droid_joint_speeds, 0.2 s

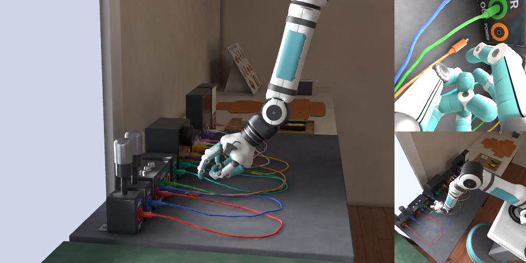R joints -21 62 104 27 -29 62, 672 175 47, 68 2 -73, 26 -94 21, 21, tips 0 12 128, 25 -8 146, 16 21 146, 13 -10 107, 22 8 82. Torso joints 813. Base. Camera 407 1730 519, 18 -96 -21, -98 -19 0

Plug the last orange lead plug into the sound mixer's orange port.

[0.00, 0.00, 0.00, 0.00, 0.00, 0.00, 0.90, 0.000, -0.105, 0.053, 0.000, 0.000, 0.000, 0.000, 0.000, 0.000, -0.010, 0.012, 0.023, 0.000, 0.000, 0.000, 0.000, 0.000, 0.000, 0.00]
